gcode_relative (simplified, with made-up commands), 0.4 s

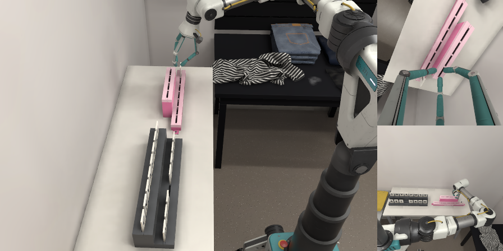R 515 -587 160, 29 -3 -96, 95 -10 30, 21, tips 0 -17 200, 15 8 199, -15 8 199. Base. Camera 548 716 1031, -4 -72 -69, -100 6 0

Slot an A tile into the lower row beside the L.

G91 G1 X9.9 Y96.7 Z2.7 A0.0 B0.0 C0.0 S21.0
